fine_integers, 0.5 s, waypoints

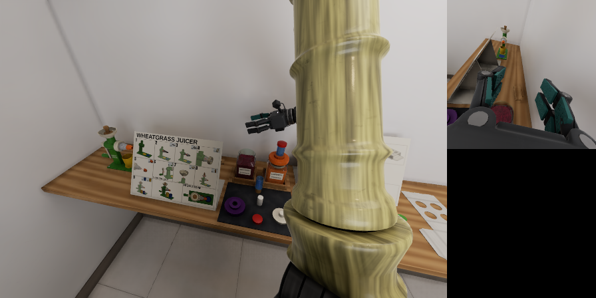R 568 -594 301, 82 42 -38, 45 -89 -2, 70. Base. Head -39 34. Camera 116 -58 636, 64 -52 -56, -63 -78 0
56763,-59357,30093,-23451,-5489,-15598,7004,0,0,0,-6840,5991

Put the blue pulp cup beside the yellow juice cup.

57191,-59068,29988,-23463,-5538,-15501,7006,-2854,71,-485,-6825,5991
